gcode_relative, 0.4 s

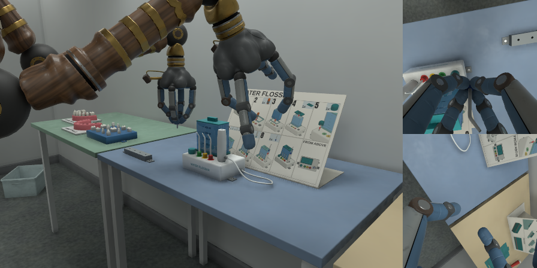R 582 -398 264, 47 -14 -87, 30 -90 31, 50, tips 0 -35 179, 146 0 157, 0 35 179, -146 0 158. L 681 39 177, 0 1 -100, -58 81 1, 8, tips 0 14 177, 14 0 178, 0 -13 178, -13 0 178. Base. Camera 33 -781 365, 66 71 -23, 73 -68 -1

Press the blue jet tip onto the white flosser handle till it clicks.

T1 G91 G1 X0.0 Y0.0 Z0.0 A0.0 B0.0 C0.0 S50.0
T2 G91 G1 X11.0 Y-64.8 Z15.3 A0.3 B0.0 C-27.4 S0.0
